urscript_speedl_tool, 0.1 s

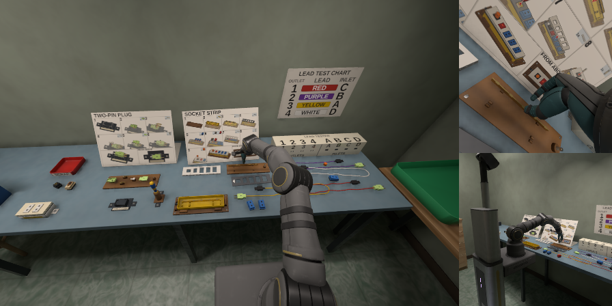R 78 676 669, 1 99 -10, -7 10 99, 6, tips 13 26 105, 13 53 106, 5 36 62. Base. Camera 724, 0 68 73, 100 0 0

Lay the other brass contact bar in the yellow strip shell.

speedl(in_tool([-0.002, 0.000, 0.043, 0.00, 0.00, 0.00]), a=5)
rq_move(236)
set_thumb([0.000, 0.000, 0.000])
set_index([0.000, 0.000, 0.000])
set_middle([0.000, 0.000, 0.000])
set_base([0.000, 0.000, 0.00])
